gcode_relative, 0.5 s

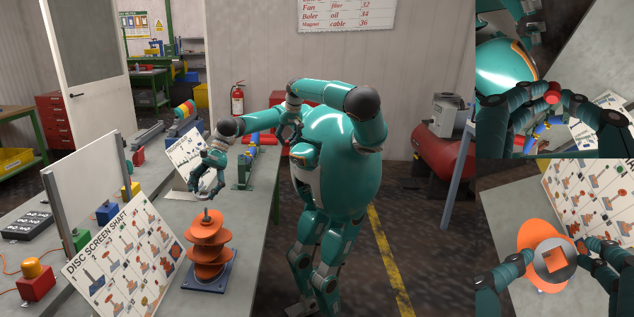R 635 90 1082, 54 22 -81, 49 -87 8, 55, tips 0 -34 146, 12 43 147, -12 34 147. L 238 10 1157, -5 -29 -96, 98 -19 0, 11, tips 0 14 145, 12 -15 146, -12 -13 146. Base. Camera 955 964 1580, -43 -82 -38, -88 47 -4

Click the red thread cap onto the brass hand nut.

T1 G91 G1 X6.2 Y24.4 Z-11.8 A0.3 B0.1 C-0.8 S39.2
T2 G91 G1 X0.0 Y0.0 Z0.0 A0.0 B0.0 C0.0 S0.0
